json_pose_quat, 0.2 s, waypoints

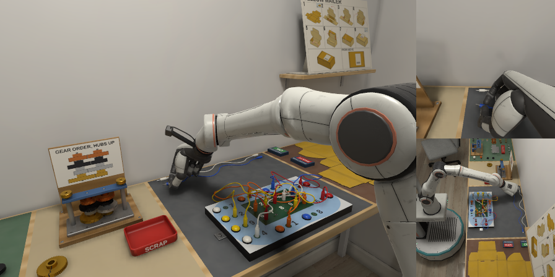R 810 75 13, 17 42 -89, 94 -35 1, 0, tips 25 52 155, 26 76 156, 9 64 89, -14 60 79, -31 60 73. Base. Camera 90 313 419, 84 -44 -31, -48 -88 -3
{"arm": {"position": [0.810, 0.075, 0.013], "rotation": [0.130, -0.800, -0.553, -0.194], "gripper": 0.000, "thumb": [0.025, 0.052, 0.155], "index": [0.026, 0.076, 0.156], "middle": [0.009, 0.064, 0.089], "ring": [-0.014, 0.060, 0.079], "little": [-0.031, 0.060, 0.073]}, "base": [0.000, 0.000, 0.000]}

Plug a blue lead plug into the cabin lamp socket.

{"arm": {"position": [0.749, 0.025, 0.041], "rotation": [0.076, -0.839, -0.522, -0.132], "thumb": [0.025, 0.058, 0.153], "index": [0.027, 0.072, 0.154], "little": [-0.030, 0.059, 0.073]}, "base": [0.001, 0.000, 0.001]}
